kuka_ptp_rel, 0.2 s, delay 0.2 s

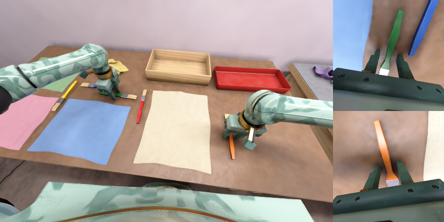R joints 89 62 -102 132 98 -93 107, 363 -249 12, -1 -1 -100, 11 99 -1, 40. L joints 82 46 -83 85 108 -100 -24, 553 287 12, -1 1 -100, 100 -8 -1, 40. Torso joints 259. Base. Camera 169 4 479, 54 3 -84, 6 -100 0

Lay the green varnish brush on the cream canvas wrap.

R: GRIP(36.9)
L: PTP_REL {A1 -0.01, A2 -0.05, A3 0.02, A4 -0.10, A5 0.01, A6 0.01, A7 -0.05}
L: GRIP(38.1)
